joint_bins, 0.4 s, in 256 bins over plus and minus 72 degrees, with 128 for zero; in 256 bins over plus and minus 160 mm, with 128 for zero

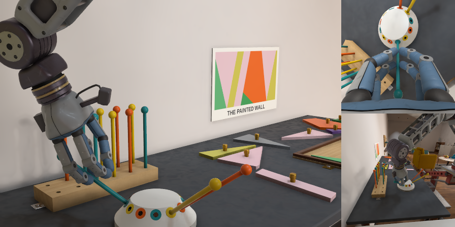R joints 69 56 73 -19 70 -98, 419 -609 104, -39 16 -91, 74 64 -21, 0, tips 18 -7 146, 18 9 146, -18 10 146, -18 -12 146. Torso joints 429. Base. Camera 758 -49 326, -67 -72 -18, -74 68 0

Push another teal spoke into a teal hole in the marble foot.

128 128 128 128 128 128 36 128 125 128 128 131 128 128 133 128 128 125 129 128 128 128 128
